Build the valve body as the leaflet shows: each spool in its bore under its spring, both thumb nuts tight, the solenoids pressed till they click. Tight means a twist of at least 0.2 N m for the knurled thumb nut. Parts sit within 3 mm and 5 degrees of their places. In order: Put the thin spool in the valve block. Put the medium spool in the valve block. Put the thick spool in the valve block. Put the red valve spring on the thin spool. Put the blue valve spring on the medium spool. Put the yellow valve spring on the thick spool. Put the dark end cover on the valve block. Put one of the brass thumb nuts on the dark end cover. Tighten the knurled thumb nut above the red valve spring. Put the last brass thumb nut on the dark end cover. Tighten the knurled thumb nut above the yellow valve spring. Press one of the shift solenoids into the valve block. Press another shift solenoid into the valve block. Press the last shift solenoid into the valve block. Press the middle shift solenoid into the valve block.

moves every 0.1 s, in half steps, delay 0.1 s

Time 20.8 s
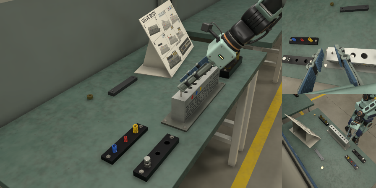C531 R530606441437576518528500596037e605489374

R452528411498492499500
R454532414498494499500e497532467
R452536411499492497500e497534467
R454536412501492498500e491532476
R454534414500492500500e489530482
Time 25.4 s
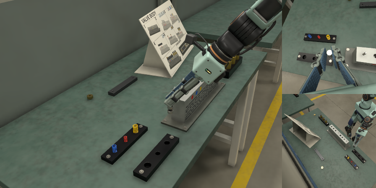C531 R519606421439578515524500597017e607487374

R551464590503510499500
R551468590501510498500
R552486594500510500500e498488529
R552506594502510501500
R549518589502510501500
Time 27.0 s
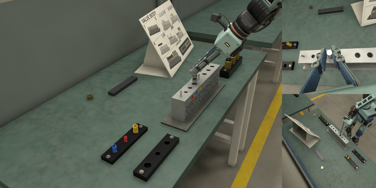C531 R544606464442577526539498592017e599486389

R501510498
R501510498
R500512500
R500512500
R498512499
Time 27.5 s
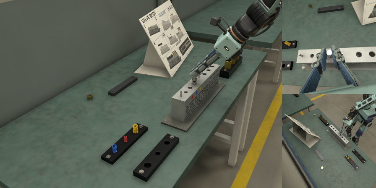C531 R544609464442577526539498592017e596489388

R498510499
R498510499
R501510498
R501510498e490516492
R498512499
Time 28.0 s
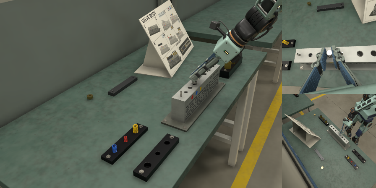C531 R544612464442578526539498592017e593492388

R498512499
R498510499500500500510
R499506497500500500509
hold
R502500501
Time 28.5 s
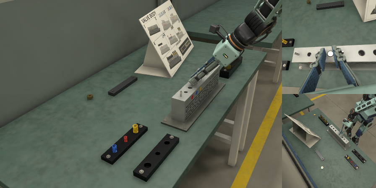C531 R543615464443578526539498592022e591496386

hold
hold
hold
R500478500500500500503
R497456497
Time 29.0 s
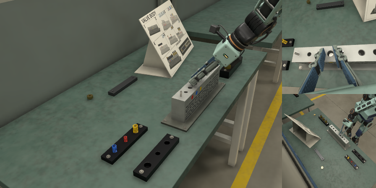C531 R544614464443578526539498592026e591495386

R477452479499498502500
R453462458499494502500
R432478440499490502500e524488481
R422496433501490504500e504512472
R419518429501488504500e485534465
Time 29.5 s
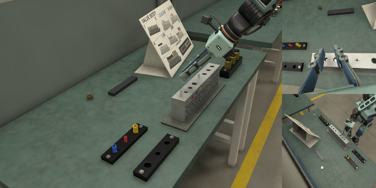C531 R532605454440577523534499594029e601486385

R421532430501488504500
R422538433500490506500
R422538431500490506500
R422536431500488506500
R421538430500488506500
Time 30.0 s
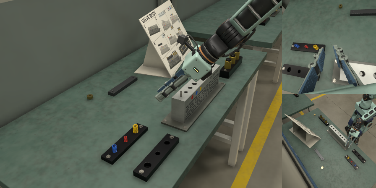C531 R510614436435574517524500597029e595498376

R422540433500488506500
R424538433500488506500e477562475
R427536436500490506500
R434534441501490504500
R457530464
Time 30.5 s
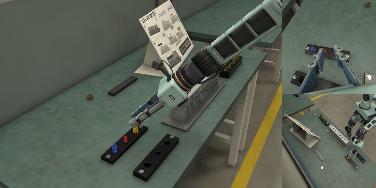C531 R488624418430571510514500599029e588513370

R481528483501496503500
R493518495
hold
hold
hold
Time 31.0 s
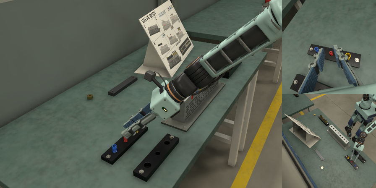C531 R484629414429570509512500599029e586520369

R496512501
R490524503
R490528505
R494522504499500502500
R497514501
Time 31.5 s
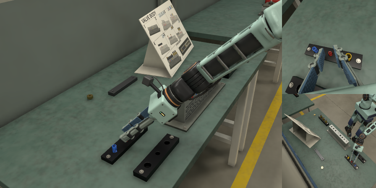C531 R482633415429570509512500599029e584524369

hold
hold
R500500500500500500479
R500500500
hold
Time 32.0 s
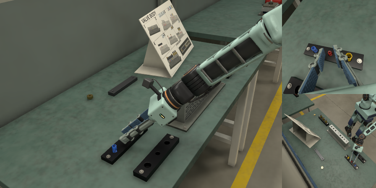C531 R482635415428569508512500599024e583526369

hold
hold
R500500500500500500496
hold
hold
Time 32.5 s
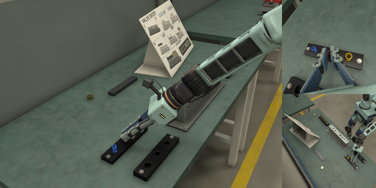C531 R482635415428569508512500599010e583526369

R499480502500500500504
R503462503
R522450516500502500500
R543444530498504499500e525442500
R561446543498506499500
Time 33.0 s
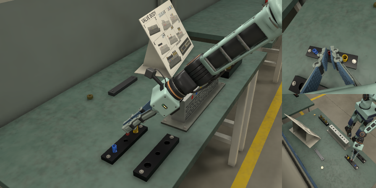C531 R485626417428569509513500599010e585520370

R573452551501506498500
R576454554501506498500
R580454555498506499500
R580454555498506499500e528450510
R580456557500508500500e530452512
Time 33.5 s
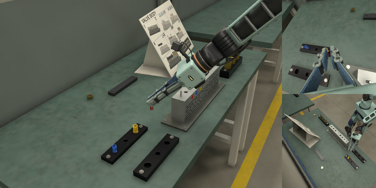C531 R506613431429569512518501598010e593504371

R580456555501508498500e531448519
R580458557501506498500
R576478554500506500500
R573502553500506500500
R554524540500504500500
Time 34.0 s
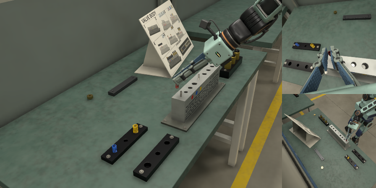C531 R528603445430569517524501597010e600492376

R532534524
R514524509501502498500
hold
R502500501
hold
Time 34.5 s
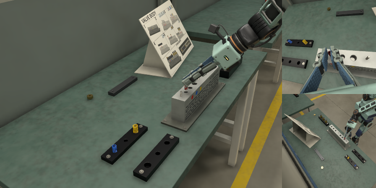C531 R534609450431570518526501596010e595496377

hold
R498504499
R500510500e491516495
R499512502e489520496
R499512502
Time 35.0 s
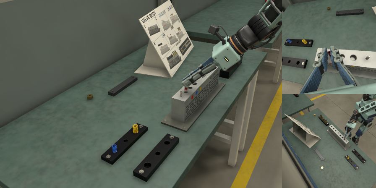C531 R535610450431570518526501597010e595497377

R499510502
R500510500
R500512500
R502512501
R502512501
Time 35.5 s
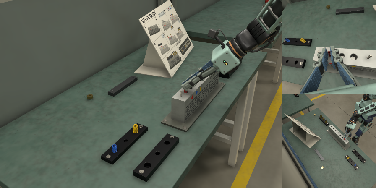C531 R534613450431570518526501596010e592501376

R500510500
R500508500500498500510
R500504500500498500509
hold
hold
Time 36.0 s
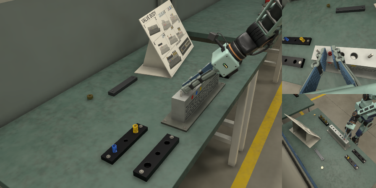C531 R535615450430570517526501597019e590503376

hold
hold
R500480500500500500513
R497462497
R481456483
R457466464498498499500e537466490
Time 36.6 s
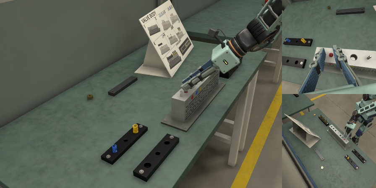C531 R534611450430570517525501597030e593499377

R439492449499496497500e519494481
R427518441501496498500
R422530437501496498500
R423532435501494498500
R426530438501494498500
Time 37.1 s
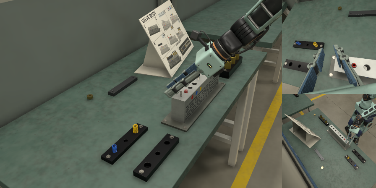C531 R517611437431571515522501597032e597498373

R424530438499494497500e482530492
R424530438499494497500
R424532438501496498500
R424532438501496498500
R426532438499494497500
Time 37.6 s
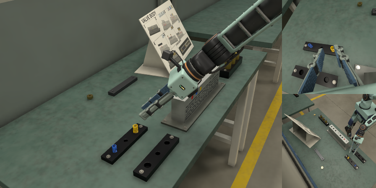C531 R496619420432573512518500598032e592506371

R429530442499494497500
R430530444501494498500
R447530456
R467528474498498499500
R485516488498498499500
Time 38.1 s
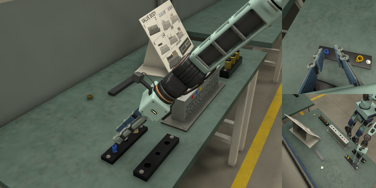C531 R478627406434574509514500599032e584514377

R495506496
hold
hold
R496508501
R492518499
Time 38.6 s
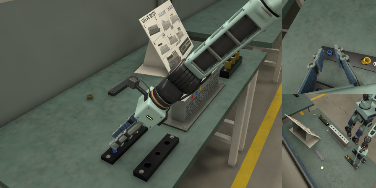C531 R475630403434575508513500599032e582516379

R492520499502498501500
R492514499
R496506499
hold
hold
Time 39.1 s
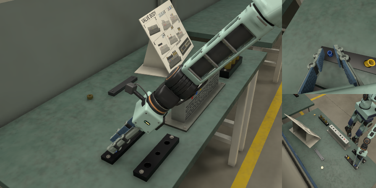C531 R474634403434574508512500599032e580520378

R500500500500500500477
hold
hold
hold
hold
